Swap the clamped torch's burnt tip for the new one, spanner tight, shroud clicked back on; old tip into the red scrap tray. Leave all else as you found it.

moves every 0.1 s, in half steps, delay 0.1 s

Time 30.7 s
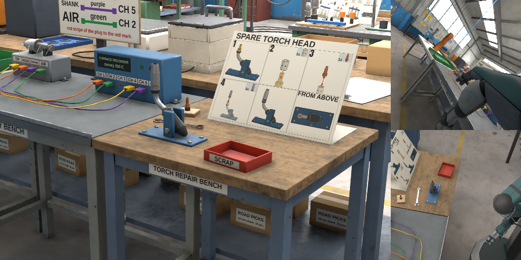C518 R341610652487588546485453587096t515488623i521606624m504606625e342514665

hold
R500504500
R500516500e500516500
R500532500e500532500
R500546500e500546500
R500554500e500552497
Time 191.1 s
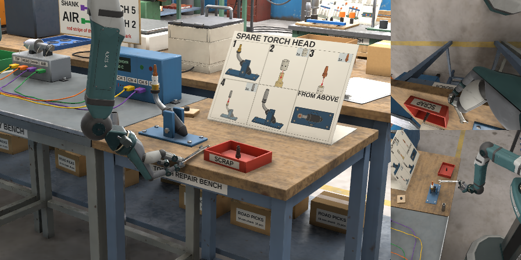C518 R492648627598501520497599512000t514538622i518547624m506543567e445529618

R500466500
R500466500
R500474500t507527487m500501498
R501482502
R501490502
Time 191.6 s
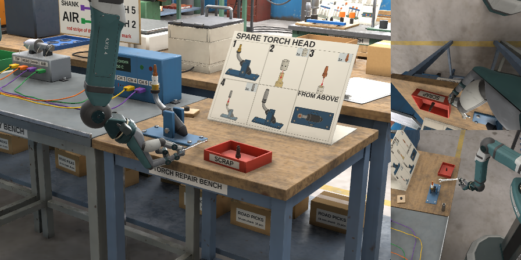C518 R491640627598501521497599512000t513538622i518547624m506544563e445522618

hold
hold
hold
R495488504
R490472507503500500500
R485450514504498499500
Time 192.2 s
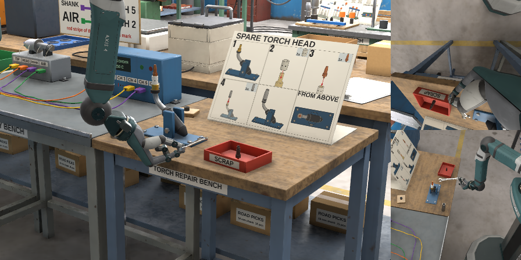C518 R491638627598501521497599512000t513538622i518547624m506544563e445519619

R480430520506498498500t508527487m500501500
R474418525506496498500
R470416530504494499500
R465418534503492500500
R461424537501490502500
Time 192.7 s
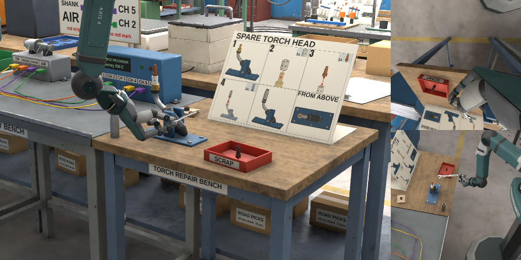C518 R485619633597500524496599516000t513538622i518547624m506545563e441499623

R455430544497486502500
R450438550495482504500
R447446553494480505500t509527487
R447456550492480506500
R459468539492484503500
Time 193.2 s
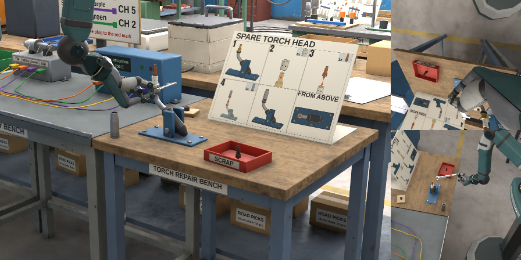C518 R472603645593505538490599511000t513538622i518547624m506545563e430481630

R473480528496488501500
hold
R495498506
hold
hold
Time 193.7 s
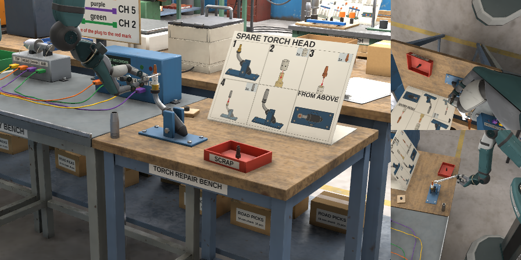C518 R467599650590507544489599507000t513538622i518547624m506545563e427478632

hold
R502502506500500500500t510527487i506473483
R503504510500498500500
R501502514
R500500513500498500500
R500500513500498500500
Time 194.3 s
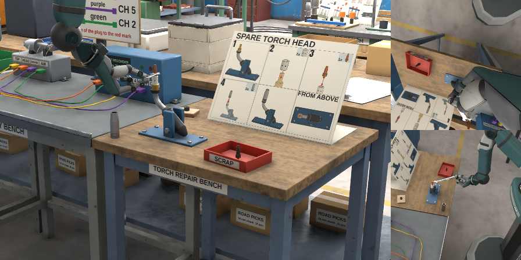C518 R468600652589507545488599507000t514538622i518547624m506545563e426479633

R501500512500498500500
hold
R498498504
R494498502
R490500503500498500500
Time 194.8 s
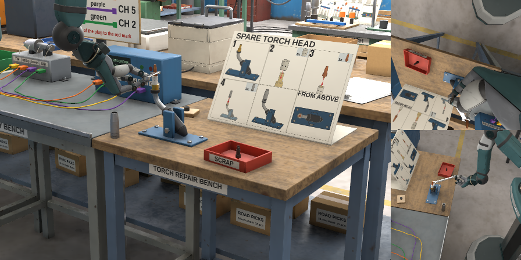C518 R468600654588507546488599507000t514538622i518547624m506545563e426478633

R488500504
R488500504500498500500
Rt511528486
hold
R497500502
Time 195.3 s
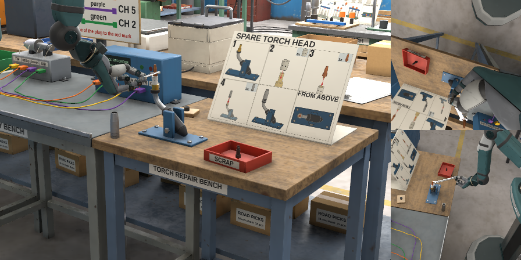C518 R466600654588508547488599507000t514538622i518547624m506545563e426478634

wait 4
R497498502
hold
hold
R497500502
hold
R497500500
R498500491500502500500
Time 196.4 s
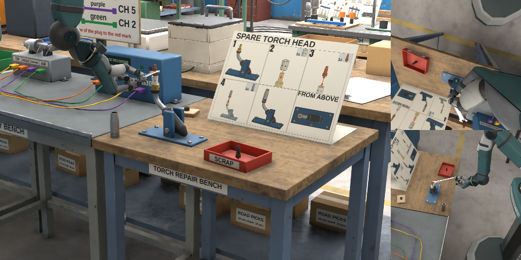C518 R465600654588508547488599507000t514538622i518547624m506545563e425478634

R499504486
R499510488502502499500
R499510496
R499506506
R498502511501498502500
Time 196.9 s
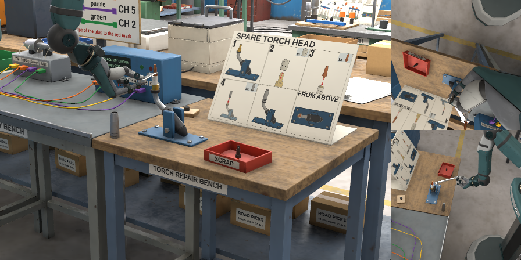C518 R465601652589507546488599507000t514538622i518547624m506545563e427481634

R499500516500496500500
R502498516
R504498515
hold
Rt511529486
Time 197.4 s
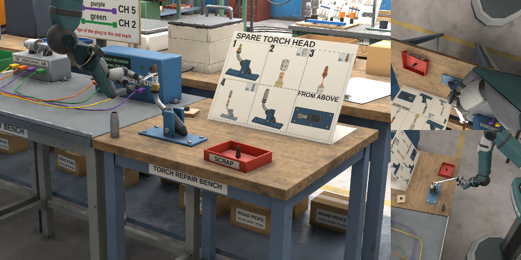C518 R464602652588508547488599507000t515538623i518546623m506545563e427480634

hold
R506500511
R505500504500500500500
R506500498500502500500
R506502491
R503504488502502499500
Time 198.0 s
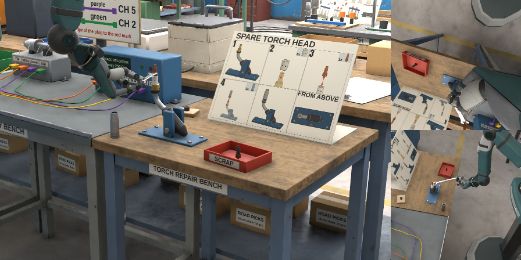C518 R465602652589508546488599507000t516537623i518546623m506545563e427481634

hold
R500500497
R500500500500500500500
hold
hold
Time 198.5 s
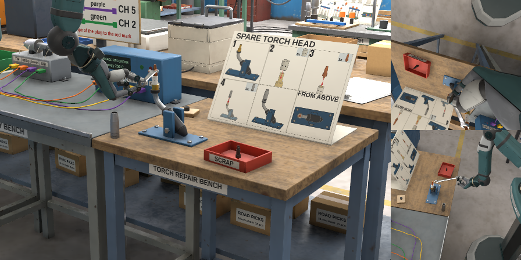C518 R466602650589507545488599507000t517537623i518546623m506545563e428481633

hold
hold
hold
hold
R502508503
